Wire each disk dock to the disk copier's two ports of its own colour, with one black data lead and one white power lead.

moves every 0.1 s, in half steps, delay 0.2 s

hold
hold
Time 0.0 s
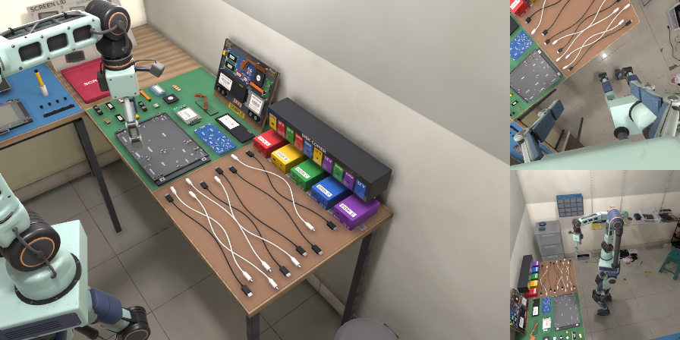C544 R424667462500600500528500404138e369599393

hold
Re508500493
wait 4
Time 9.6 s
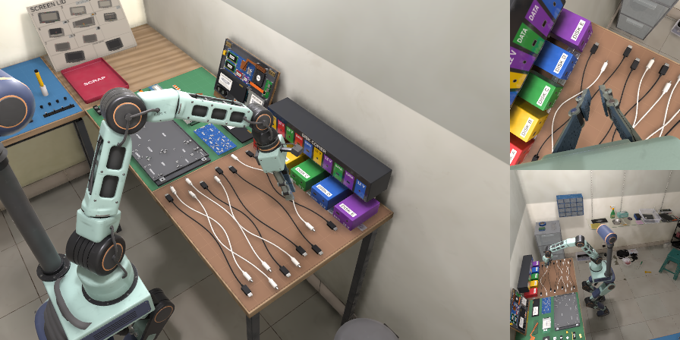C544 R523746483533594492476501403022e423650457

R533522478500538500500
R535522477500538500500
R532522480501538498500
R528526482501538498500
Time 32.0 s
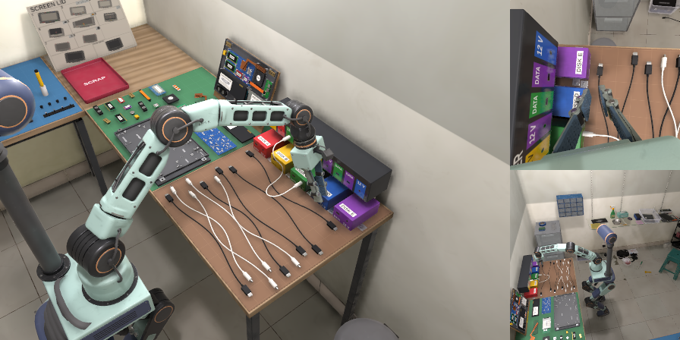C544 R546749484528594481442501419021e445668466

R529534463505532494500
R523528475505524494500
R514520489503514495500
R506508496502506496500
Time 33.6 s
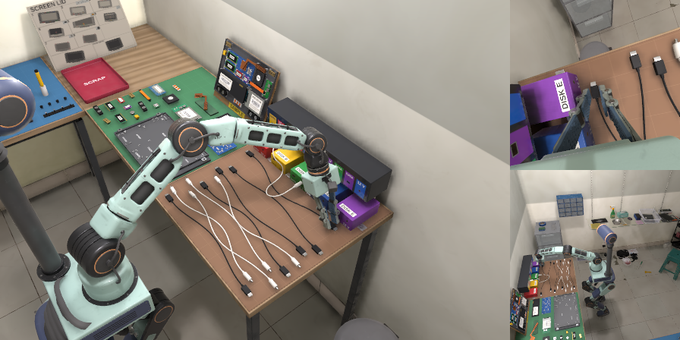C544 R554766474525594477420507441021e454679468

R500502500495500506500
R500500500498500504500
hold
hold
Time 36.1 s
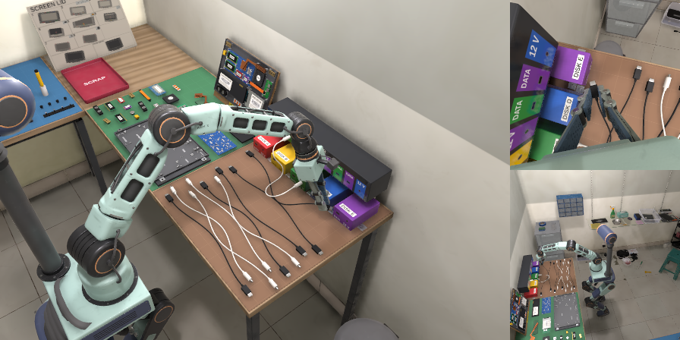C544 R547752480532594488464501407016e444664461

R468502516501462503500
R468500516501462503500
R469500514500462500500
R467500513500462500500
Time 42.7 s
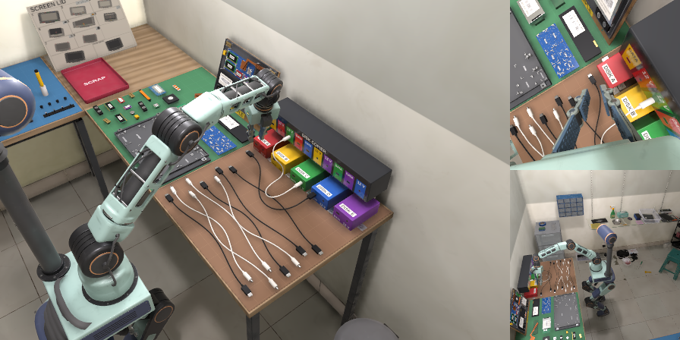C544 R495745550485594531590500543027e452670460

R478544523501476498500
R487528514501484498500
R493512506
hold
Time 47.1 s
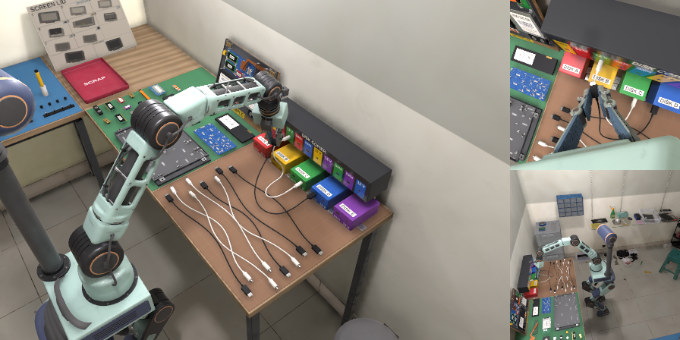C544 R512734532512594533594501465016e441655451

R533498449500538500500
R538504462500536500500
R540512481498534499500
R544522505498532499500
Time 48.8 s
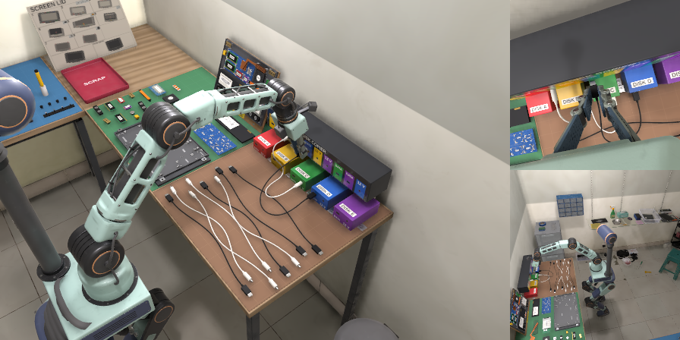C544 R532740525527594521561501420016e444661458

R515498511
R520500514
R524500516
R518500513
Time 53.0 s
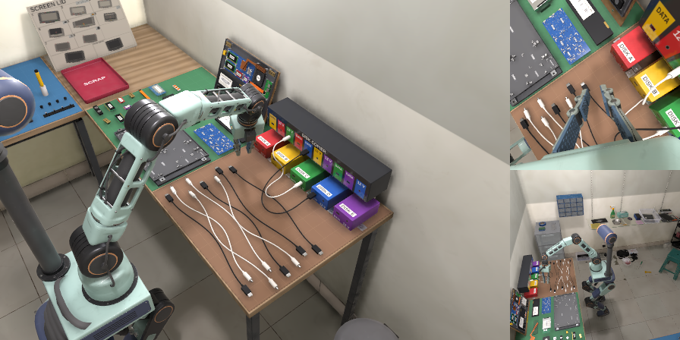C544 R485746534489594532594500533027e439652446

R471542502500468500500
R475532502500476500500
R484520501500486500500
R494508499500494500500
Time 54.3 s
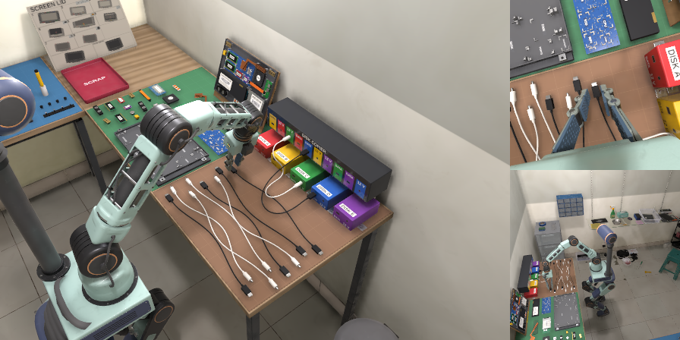C544 R476763535479594528580500560027e446658450

hold
R500504500
hold
R500502500498500499490
R500502500498500499490
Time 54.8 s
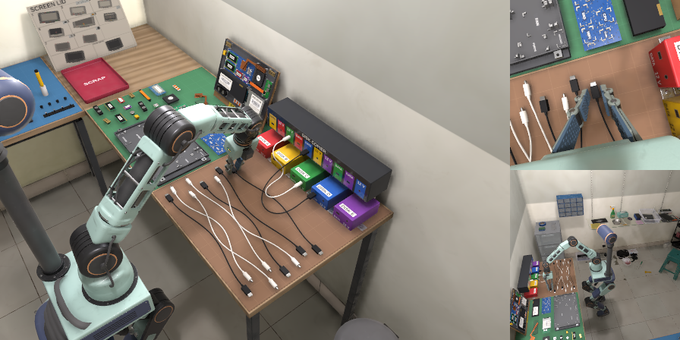C544 R476767535479594528580500560027e447660451

R500502500500500500490
R500502500500500500479
hold
hold
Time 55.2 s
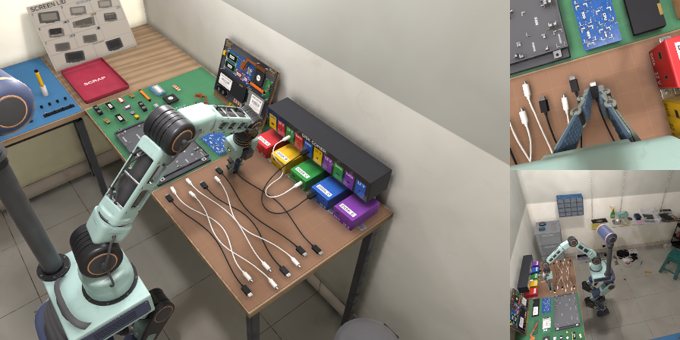C544 R476767535479594528580500560017e447660451

hold
hold
hold
hold
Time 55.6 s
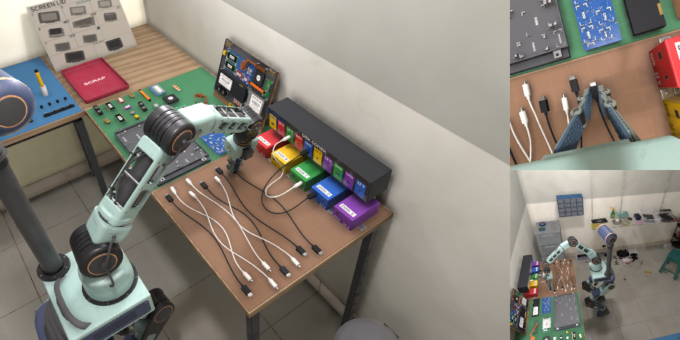C544 R476767535479594527580500560016e447660451

R501488498
R504472497500504500500
R511460496500516500500
R519458493500528500500
R523454493500534500500
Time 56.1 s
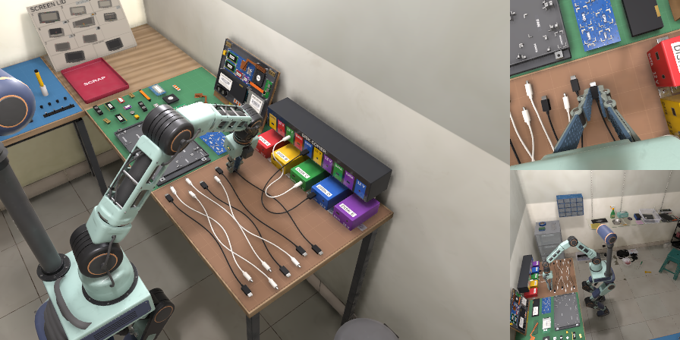C544 R477763534480594528581500558016e445658450

R524452491500536500500
R524452491500536500500
R524452491500536500500
R524452491500536500500
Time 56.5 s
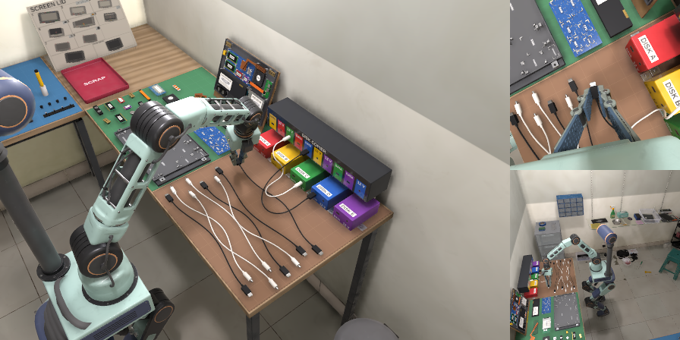C544 R481754533487594532592500539016e441654447

R524452491500536500500
R523454489500536500500
R525456485500536500500
R529464481500536500500
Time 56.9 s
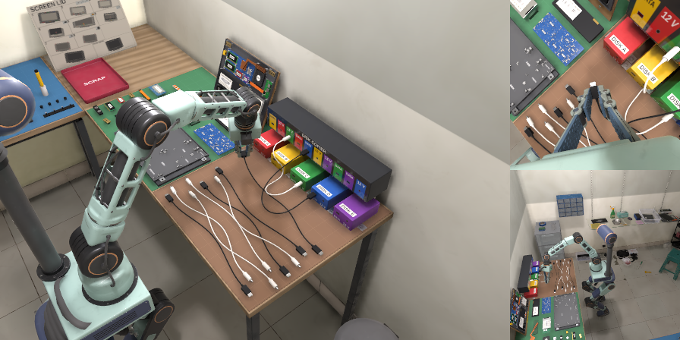C544 R487742531497594535600500509016e433648444

R533474478500536500500
R539484474500536500500
R543496469500536500500
R544502468500536500500
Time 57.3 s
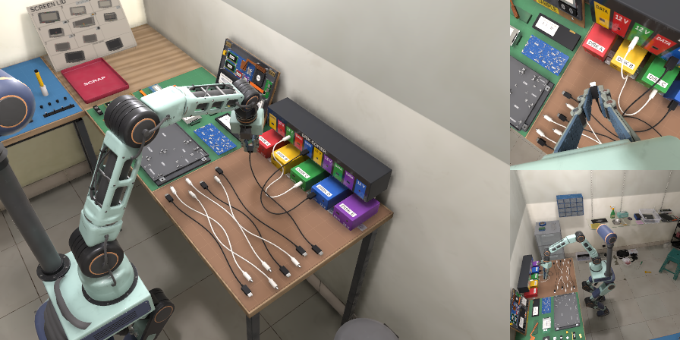C544 R493735526506594534598500481016e429646442

R543502469500536500500
R542506471498536499500
R541514475498536499500
R536528484501536498500
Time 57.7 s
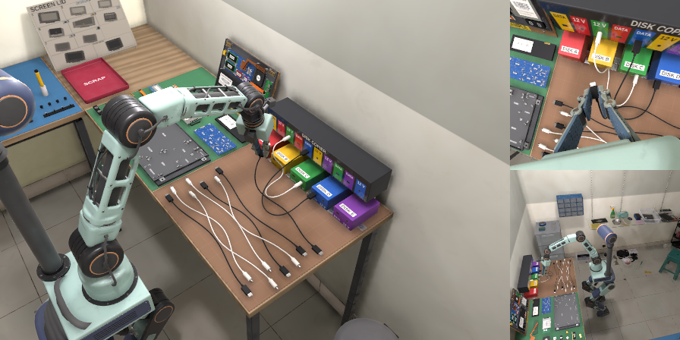C544 R503735519515594532589501455016e429646442

R534544494501536498500
R528562506498536499500
R528570511500534500500
R533570500500526500500
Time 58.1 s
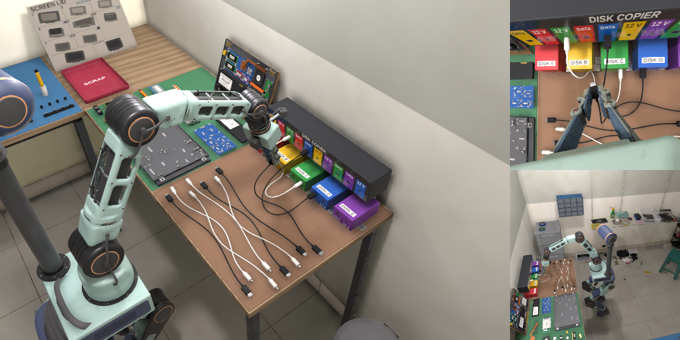C544 R510741516522594527576501435016e430647444

R537564487500518500500
R535546488
R527528495
R513512500
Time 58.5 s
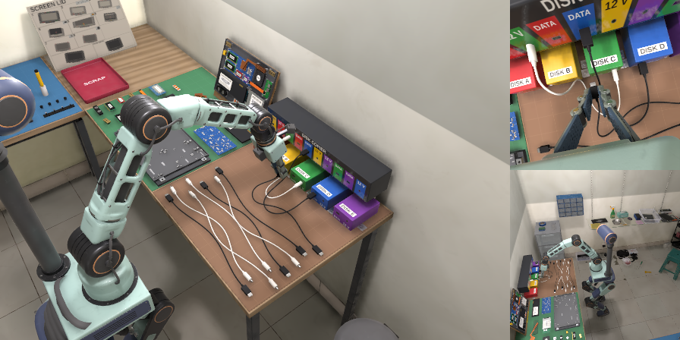C544 R517756516527594521561501421016e436653452

hold
hold
hold
hold
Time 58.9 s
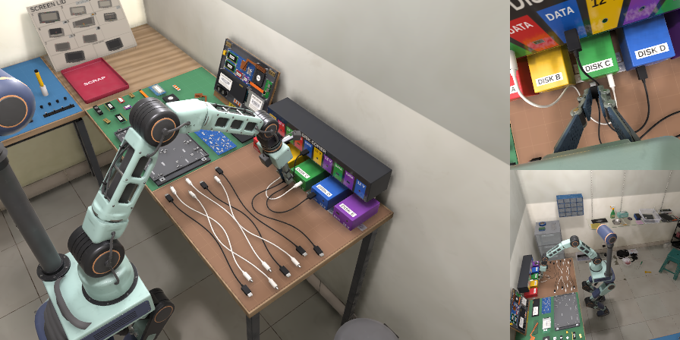C544 R521760516527594521561501420016e439655453

R502498501
R504498502
R507500503
R510502507
R515502511
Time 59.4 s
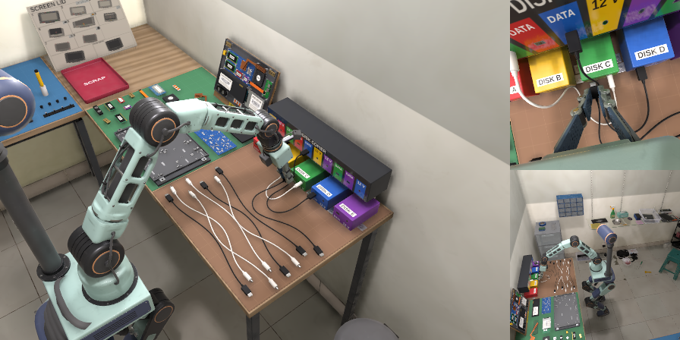C544 R522760516527594521561500420016e439656454

R516500512
R518498513
R521498516
R518498513
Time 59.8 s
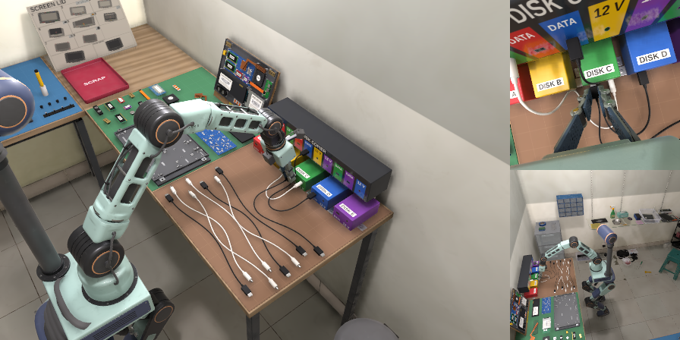C544 R524760518526594520561501421016e442658455

hold
hold
hold
R505498504
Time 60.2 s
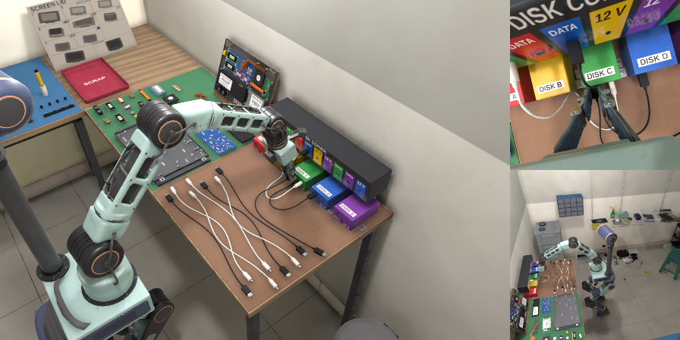C544 R524760518525595520560501420016e442659456

R498500499
R497498496
hold
R498498499500500500500
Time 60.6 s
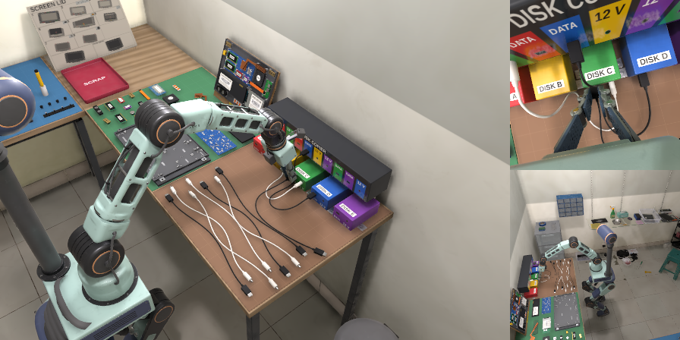C544 R524760518527594521561501420016e441658455

hold
R498498499500500500511
hold
R502498501
hold
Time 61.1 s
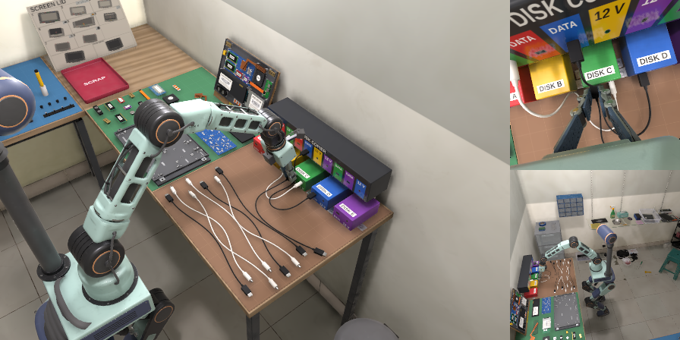C544 R524760518527594521560501420020e441658455

hold
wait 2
R497488496
R494472495500504500500
R487450490500514500500
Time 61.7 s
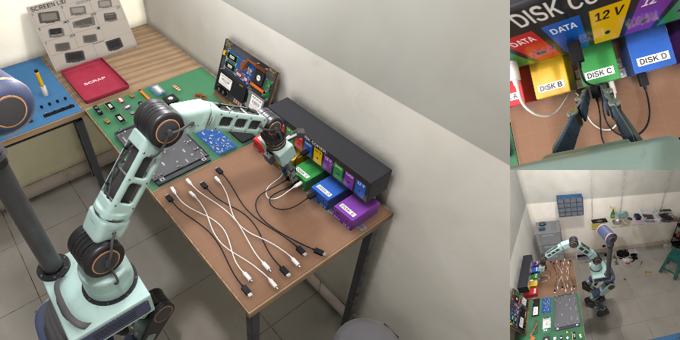C544 R524760518527594521560501420027e441658455

R483436485500526500500
R481430480500532500500
R482434478500536500500
R489446473500536500500
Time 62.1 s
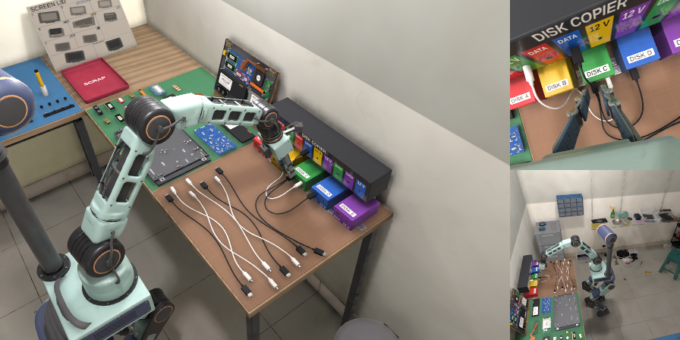C544 R521750516529594519552501414027e435653453

R496458465500536500500
R506480454499536502500
R515498445499538502500
R523512438498536499500
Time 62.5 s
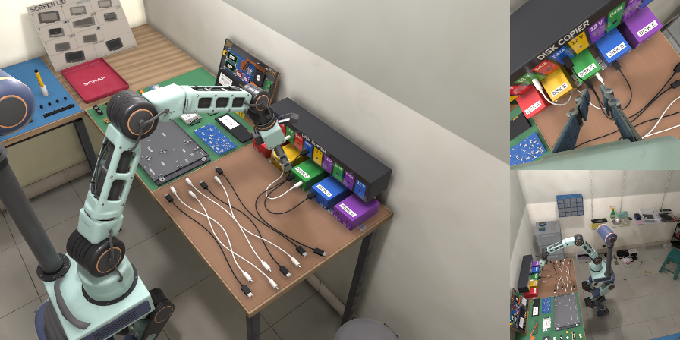C544 R519737509534594510524502403027e427649451

R526518435498534499500
R528520431500536500500
R530522428500538500500
R528522431500536500500
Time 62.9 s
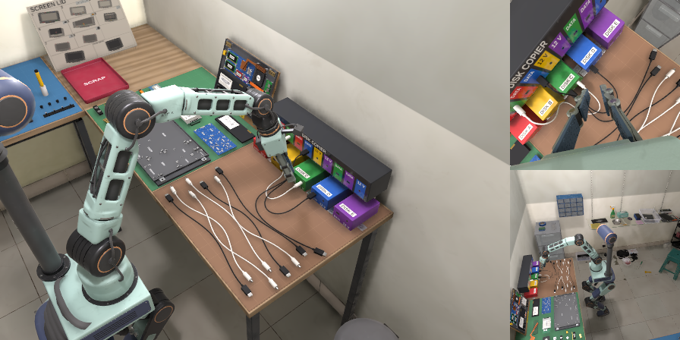C544 R523739497535594501500501400027e427649452

R527522433499534502500
R529520430499536502500
R528520431498536499500
R527520433498536499500
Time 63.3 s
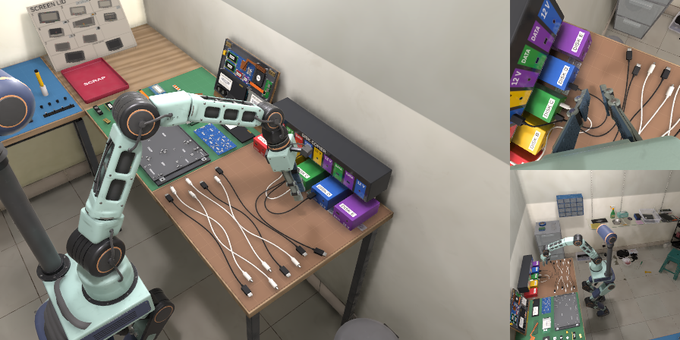C544 R529744481533594492473501404027e430650452

R528522431500536500500
R528522431500536500500
R524524434500536500500
R521532441500534500500
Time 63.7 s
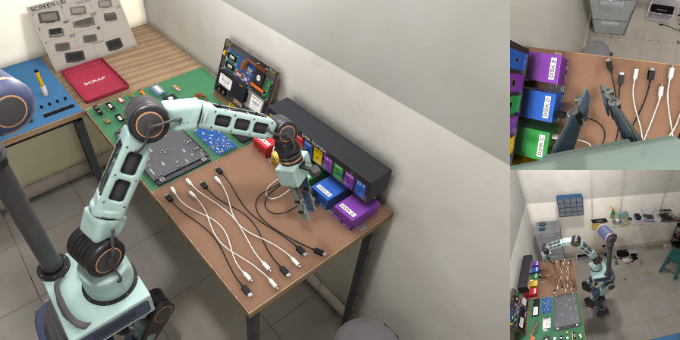C544 R536749464528594482445501417027e437655454

R516536452498530499500
R511530468498524499500
R505522480500516500500
R502512492
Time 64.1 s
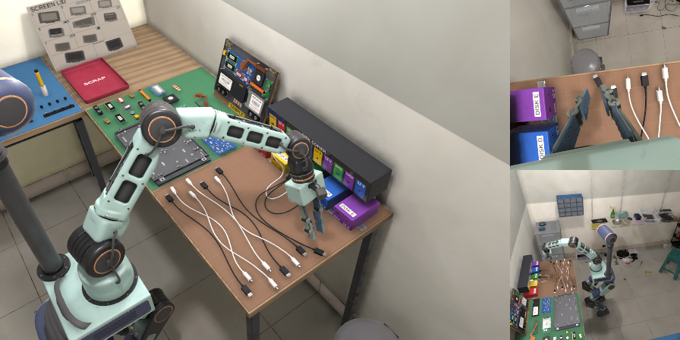C544 R540756452523594475426501433027e443660456

hold
R500500500
hold
hold
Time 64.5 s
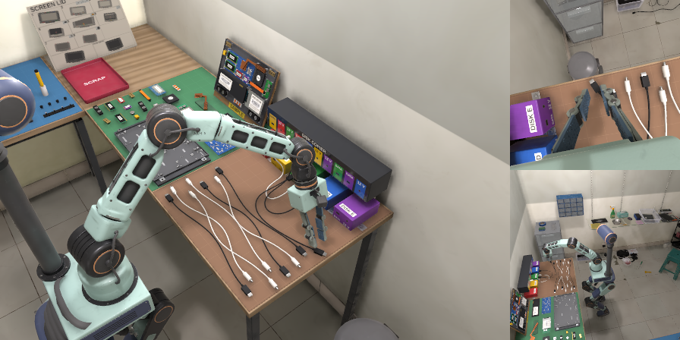C544 R541758451522594475423501436027e444661456

hold
R500502500500496500500
R501504498500490500500
R500506496500484500500
R501508494501480498500
R503508495501478498500
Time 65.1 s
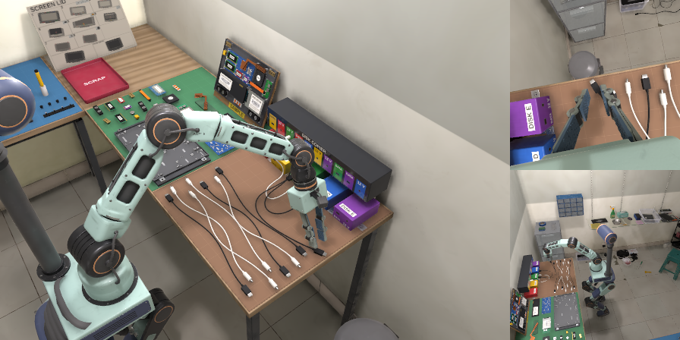C544 R541759450524594476427501431027e444660455

R503508495500478500500
R501508494500478500500
R503508495500478500500
R500514496500478500500
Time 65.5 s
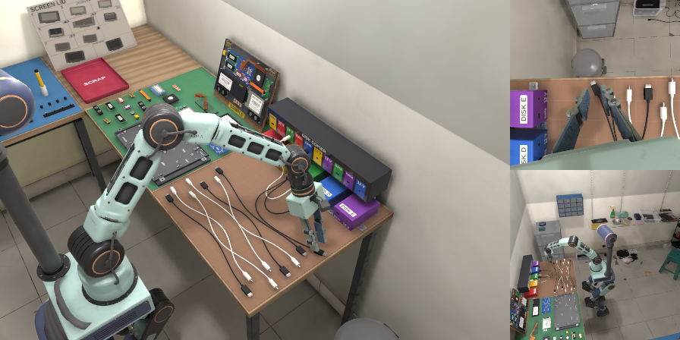C544 R541761449528594480440501420027e443657452

R502520496500482500500
R501524498500490500500
R501526498500496500500
R500518500
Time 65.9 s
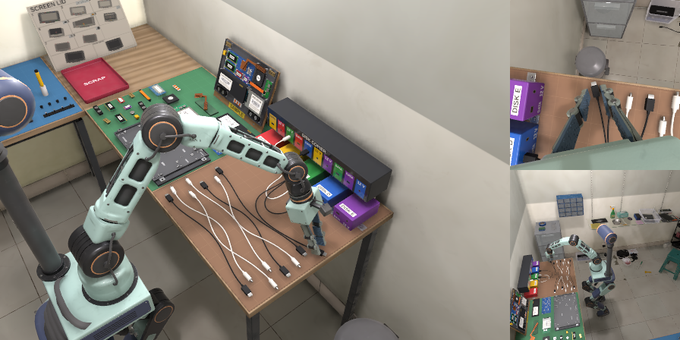C544 R542764448530594484450501413027e444656449

R498506499
R500502500500500500490
R500502500500500500473
hold
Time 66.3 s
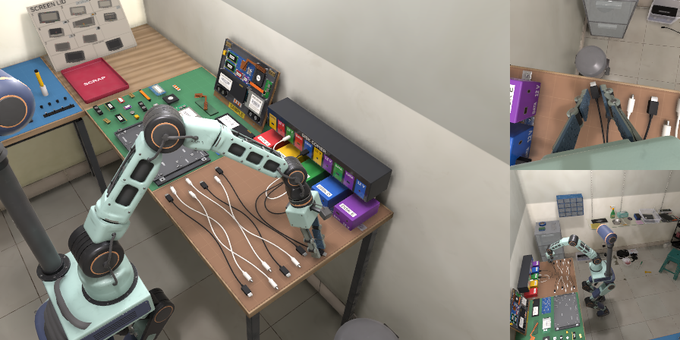C544 R542767448531594484451501413027e445657450

hold
hold
hold
hold
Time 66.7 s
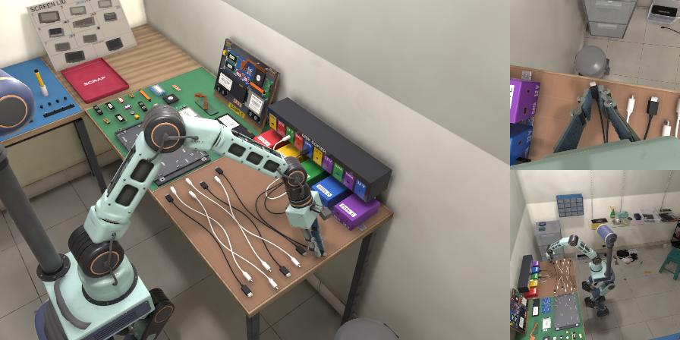C544 R541767448530594484451501413016e445657450

hold
R501484503500498500500
R501468507500494500500
R504452515500482500500
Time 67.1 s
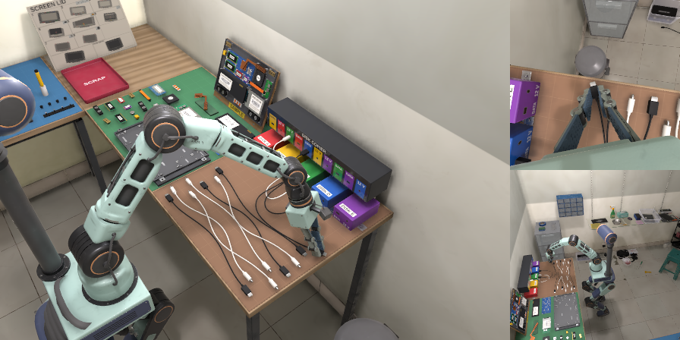C544 R542766448531594484452501412016e444657449

R508446526500470500500
R507442532500464500500
R507440537500462500500
R506446543500462500500
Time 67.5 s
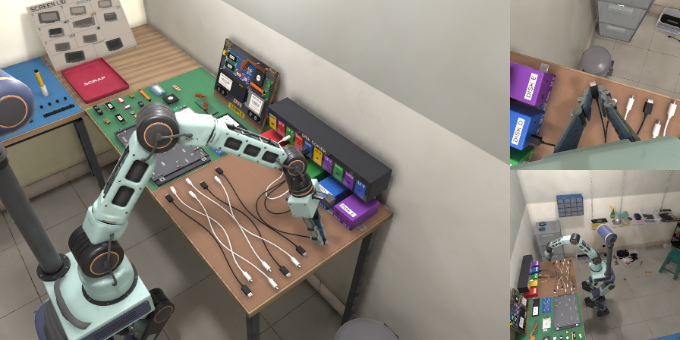C544 R543756452533594489466501406016e442654446

R506454549500462500500
R501464558500462500500
R500470562500462500500
R500472566500460500500
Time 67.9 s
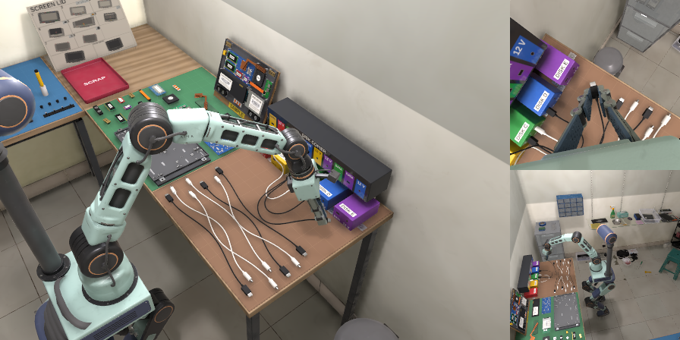C544 R544744464535594500498501400016e439651441

R499474568502462501500
R499474568502462501500
R500476566500462500500
R506480562501464498500
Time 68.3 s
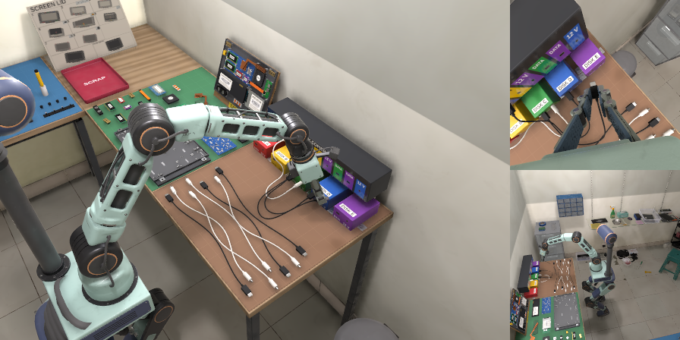C544 R543739477533594509523501403016e440651441

R516490560501464498500
R530510554502466501500
R541526548502472501500
R541524535501480498500
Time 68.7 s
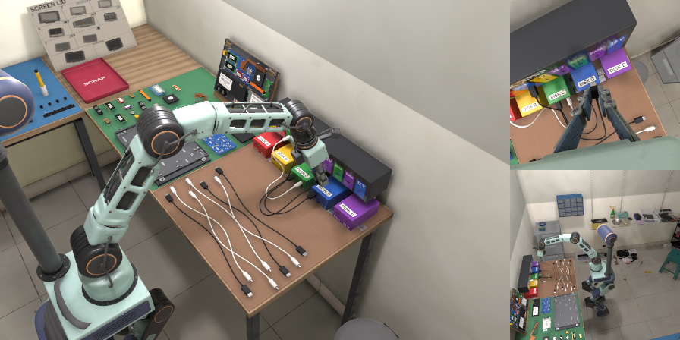C544 R546736490530594517550500413016e444654442

R530514525501488498500
R516504512
hold
hold
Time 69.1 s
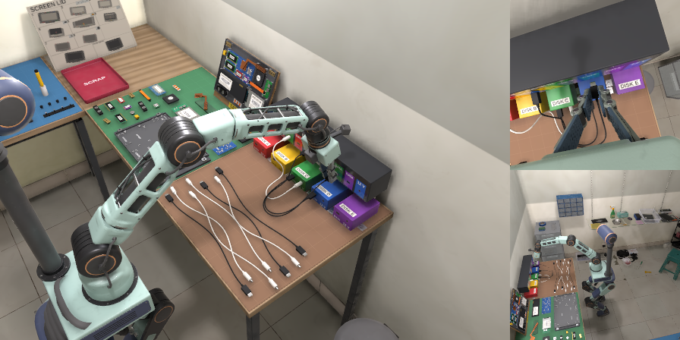C544 R554740497527594521561500420016e455664445

R500500500
hold
R502500501
R504498502
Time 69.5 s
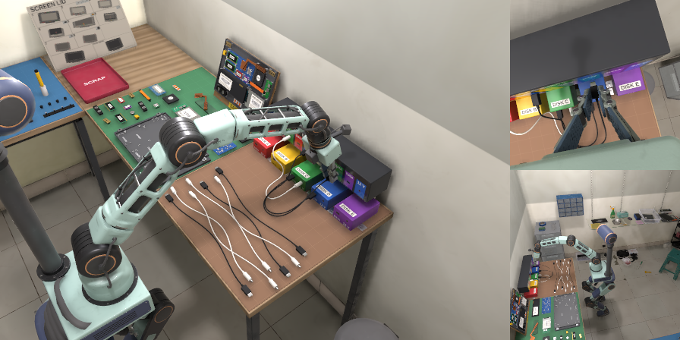C544 R554740497528594522561500420016e455664445

R506498505
R510500507
R515500511
R516502512
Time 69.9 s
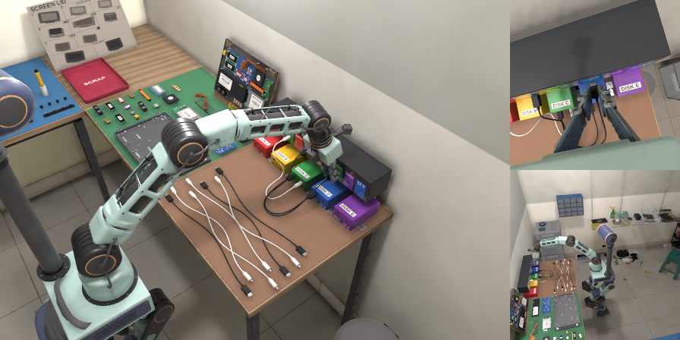C544 R555740498528594521560500420016e457665446

R518500513
R521500516
R520500514
hold
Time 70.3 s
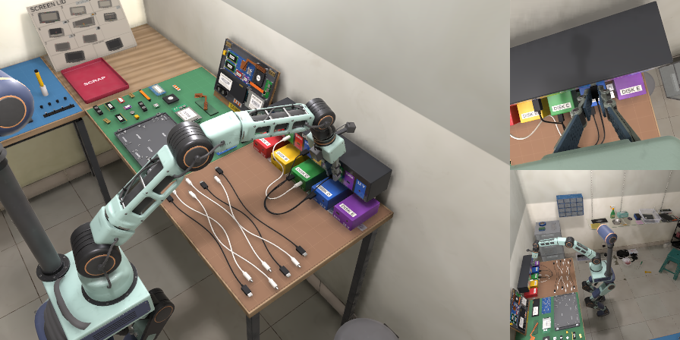C544 R557740500526594520561501420016e460670448

hold
R506500505
R498500499
R496500498
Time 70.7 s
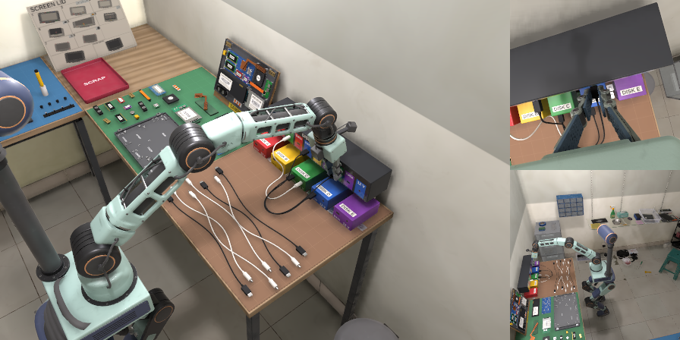C544 R557740500526594520561501420016e460670448

hold
hold
R500500500500500500511
hold
hold
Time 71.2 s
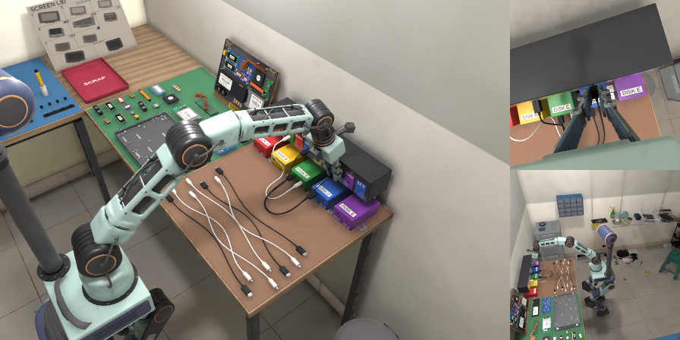C544 R557740500528594522560500420016e458667447

R502500501
hold
R500500500
hold
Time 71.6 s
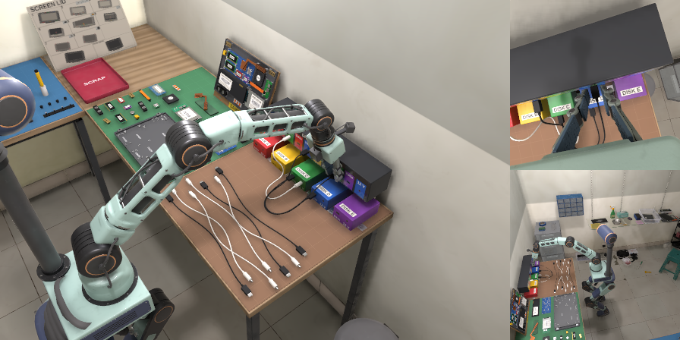C544 R557740500528594522560500420027e458668447

hold
hold
R495484496500498500500
R487470494500494500495
R471460495500482500500
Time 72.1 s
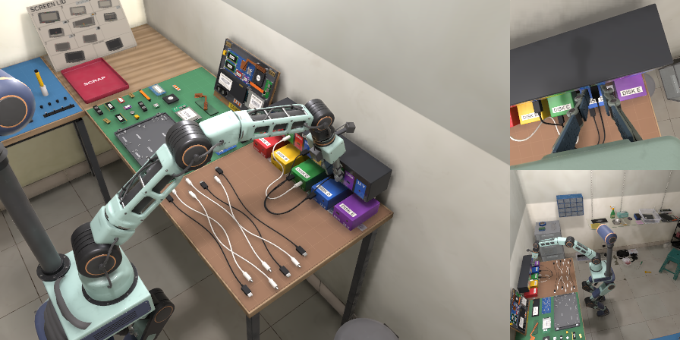C544 R557740500528594522561500420027e458667447

R451464501499472502500
R430480512499464502500
R415500522500462500500
R408510525500460500500
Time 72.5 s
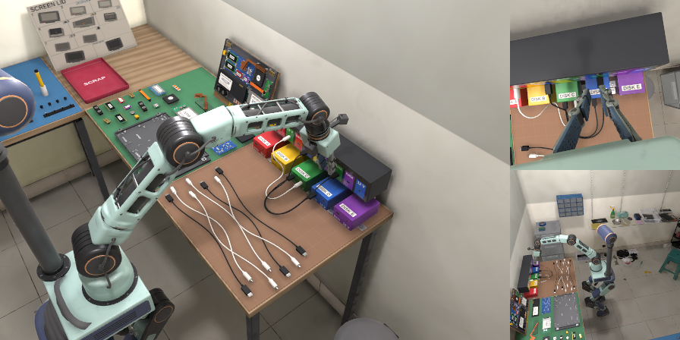C544 R546732500523594526575500434022e452660442

R409508524500462500500
R409510524499462502500
R407510525499460502500
R408510525499460502500
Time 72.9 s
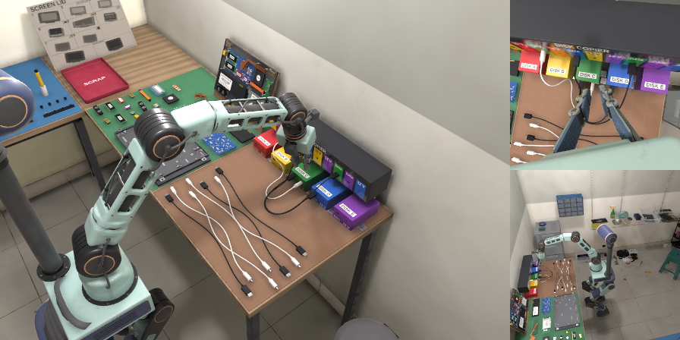C544 R527734505515594532591499458022e443651438

R408510523499462502500
R408510523499460502500
R408510525499460502500
R414514524499462502500
